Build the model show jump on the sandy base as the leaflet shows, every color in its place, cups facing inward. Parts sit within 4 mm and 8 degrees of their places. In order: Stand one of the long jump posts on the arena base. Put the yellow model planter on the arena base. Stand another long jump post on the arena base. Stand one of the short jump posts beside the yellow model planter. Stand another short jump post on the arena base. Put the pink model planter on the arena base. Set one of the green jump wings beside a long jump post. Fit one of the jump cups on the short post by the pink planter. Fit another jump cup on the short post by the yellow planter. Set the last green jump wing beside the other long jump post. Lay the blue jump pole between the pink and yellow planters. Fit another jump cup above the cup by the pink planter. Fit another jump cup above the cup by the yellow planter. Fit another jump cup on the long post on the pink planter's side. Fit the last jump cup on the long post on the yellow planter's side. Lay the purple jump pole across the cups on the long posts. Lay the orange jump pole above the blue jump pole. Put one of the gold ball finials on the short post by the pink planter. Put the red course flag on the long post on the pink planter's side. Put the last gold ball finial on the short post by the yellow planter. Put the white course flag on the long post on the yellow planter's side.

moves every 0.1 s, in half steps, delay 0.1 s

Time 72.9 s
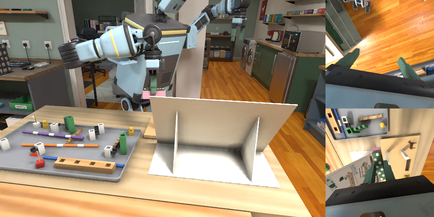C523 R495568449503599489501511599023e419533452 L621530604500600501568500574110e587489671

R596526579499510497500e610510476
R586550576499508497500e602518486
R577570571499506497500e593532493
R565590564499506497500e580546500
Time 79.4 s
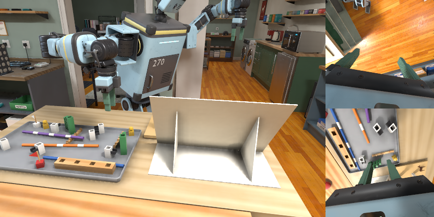C523 R448581436500600501512499599040e385528476 L621530603500600500568500574110e587489671

R373524514
R372522522e452484598
R374522529e461488597
R377524539e467490597
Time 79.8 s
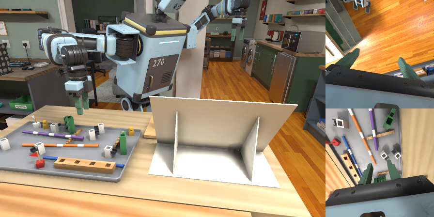C523 R420586439501600501512499599040e374523496 L621530604500600501568500574110e587489671

R380522544499500502500e474492595
R382524549e481494593
R387530555e488498587
R405532550e492504573
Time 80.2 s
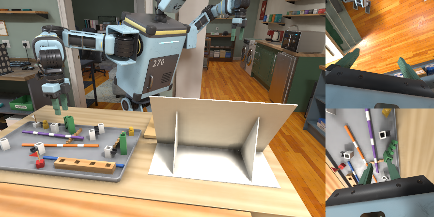C523 R395592448500600501512499599040e368521516 L621530604500600501568500574110e587489671

R425536540
R456540523
R482538509
R497526503
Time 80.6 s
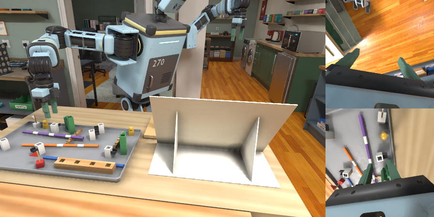C523 R381598455500600501512499599040e367523528 L621530604500600500568500574110e587489671

R500512500
hold
hold
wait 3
R500490500500506500500
